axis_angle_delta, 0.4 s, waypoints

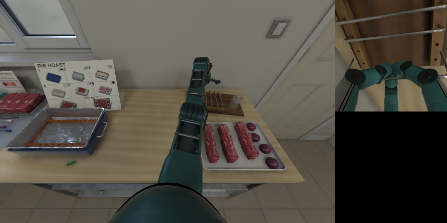R 736 -183 84, 18 11 -98, -67 74 -4, 0, tips 0 -7 153, 7 4 153, -6 3 153. Base. Head 0 47. Camera 110 0 569, 68 0 -73, 0 -100 0

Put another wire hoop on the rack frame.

position: -1.3 4.8 6.3; rotation: 0.53 0.80 0.26 0.1; thumb: 0.0 0.5 -0.3; index: -0.6 -0.4 -0.3; middle: 0.7 -0.4 -0.4
base: 0.0 0.0 0.0
